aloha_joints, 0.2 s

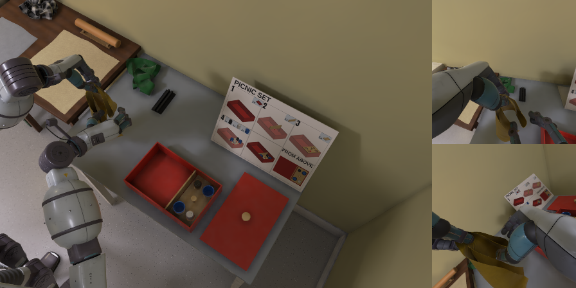R joints 29 47 -38 129 -7 -70 133, 657 -184 275, 70 51 -50, 59 -81 0, 44, tips 22 26 153, 30 90 154, 6 90 154. L joints 50 -1 -38 110 -5 -108 76, 684 -116 353, 23 -36 -91, -85 -53 -1, 0, tips 20 -48 154, 29 -65 156, 5 -59 154. Torso joints 554. Base. Camera 328 -809 1287, 38 23 -90, 55 -84 1
[0.875, -0.014, -0.672, 1.918, -0.086, -1.888, 1.332, 0.00, 0.020, -0.048, 0.154, 0.029, -0.065, 0.156, 0.005, -0.059, 0.154, 0.511, 0.822, -0.670, 2.247, -0.118, -1.225, 2.318, 0.37, 0.022, 0.026, 0.153, 0.030, 0.090, 0.154, 0.006, 0.090, 0.154, 0.554, 0.000, 0.000, 0.000]

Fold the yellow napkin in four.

[0.874, -0.014, -0.672, 1.919, -0.085, -1.888, 1.332, 0.00, 0.025, -0.081, 0.140, 0.028, -0.041, 0.145, 0.006, -0.051, 0.149, 0.530, 0.792, -0.692, 2.206, -0.136, -1.213, 2.318, 0.37, 0.022, 0.026, 0.153, 0.030, 0.090, 0.154, 0.006, 0.090, 0.154, 0.554, 0.000, 0.000, 0.000]
